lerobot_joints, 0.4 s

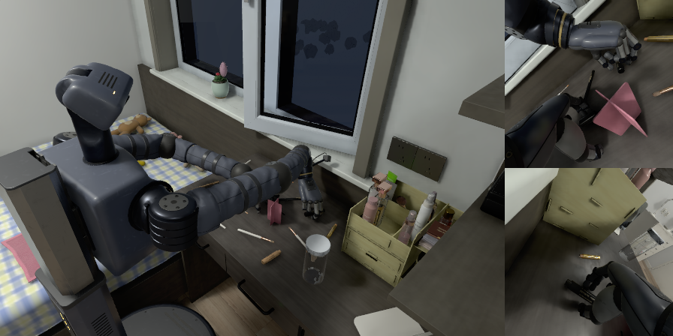R joints 83 10 -115 32 87 -101 145, 633 -274 15, 0 0 -100, -53 -84 0, 31, tips 15 24 125, 24 70 125, 6 70 125, -10 40 66, -22 39 60. L joints 69 1 -90 81 33 -75 77, 550 -120 14, 1 0 -100, -99 16 -1, 60, tips 15 -8 124, 23 -84 126, 6 -84 125, -10 -40 66, -21 -39 60. Torso joints 605. Base. Camera -239 -703 880, 63 52 -57, 64 -77 0
{"right_j1.pos": 82.9, "right_j2.pos": 9.9, "right_j3.pos": -114.6, "right_j4.pos": 32.3, "right_j5.pos": 86.8, "right_j6.pos": -100.8, "right_j7.pos": 144.9, "right_grip.pos": 32, "right_thumb_x.pos": 14.9, "right_thumb_y.pos": 24.4, "right_thumb_z.pos": 124.6, "right_index_x.pos": 23.8, "right_index_y.pos": 70.4, "right_index_z.pos": 125.5, "right_middle_x.pos": 6.0, "right_middle_y.pos": 70.4, "right_middle_z.pos": 125.1, "right_ring_x.pos": -9.7, "right_ring_y.pos": 39.8, "right_ring_z.pos": 66.3, "right_little_x.pos": -21.5, "right_little_y.pos": 39.0, "right_little_z.pos": 59.6, "left_j1.pos": 68.9, "left_j2.pos": 1.4, "left_j3.pos": -90.2, "left_j4.pos": 81.0, "left_j5.pos": 32.9, "left_j6.pos": -75.5, "left_j7.pos": 77.2, "left_grip.pos": 63, "left_thumb_x.pos": 14.9, "left_thumb_y.pos": -8.4, "left_thumb_z.pos": 124.4, "left_index_x.pos": 23.5, "left_index_y.pos": -83.7, "left_index_z.pos": 125.6, "left_middle_x.pos": 6.0, "left_middle_y.pos": -83.9, "left_middle_z.pos": 125.2, "left_ring_x.pos": -9.7, "left_ring_y.pos": -40.1, "left_ring_z.pos": 66.2, "left_little_x.pos": -21.5, "left_little_y.pos": -39.0, "left_little_z.pos": 59.8, "t1.pos": 605.1, "forward.pos": 0.0, "left.pos": 0.0, "turn_left.pos": 0.0}

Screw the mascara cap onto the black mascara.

{"right_j1.pos": 82.5, "right_j2.pos": 9.4, "right_j3.pos": -114.7, "right_j4.pos": 31.2, "right_j5.pos": 86.8, "right_j6.pos": -100.8, "right_j7.pos": 144.3, "right_grip.pos": 35, "right_thumb_x.pos": 15.1, "right_thumb_y.pos": 22.3, "right_thumb_z.pos": 124.4, "right_index_x.pos": 23.8, "right_index_y.pos": 70.4, "right_index_z.pos": 125.5, "right_middle_x.pos": 6.5, "right_middle_y.pos": 70.4, "right_middle_z.pos": 125.2, "right_ring_x.pos": -9.7, "right_ring_y.pos": 40.3, "right_ring_z.pos": 66.3, "right_little_x.pos": -20.9, "right_little_y.pos": 39.0, "right_little_z.pos": 59.7, "left_j1.pos": 68.9, "left_j2.pos": 1.4, "left_j3.pos": -90.1, "left_j4.pos": 80.6, "left_j5.pos": 33.1, "left_j6.pos": -75.3, "left_j7.pos": 77.0, "left_grip.pos": 32, "left_thumb_x.pos": 14.9, "left_thumb_y.pos": -24.0, "left_thumb_z.pos": 124.4, "left_index_x.pos": 23.5, "left_index_y.pos": -69.0, "left_index_z.pos": 125.6, "left_middle_x.pos": 6.0, "left_middle_y.pos": -69.2, "left_middle_z.pos": 125.1, "left_ring_x.pos": -9.7, "left_ring_y.pos": -40.1, "left_ring_z.pos": 66.2, "left_little_x.pos": -21.3, "left_little_y.pos": -39.0, "left_little_z.pos": 59.9, "t1.pos": 604.8, "forward.pos": 0.0, "left.pos": 0.0, "turn_left.pos": 0.0}
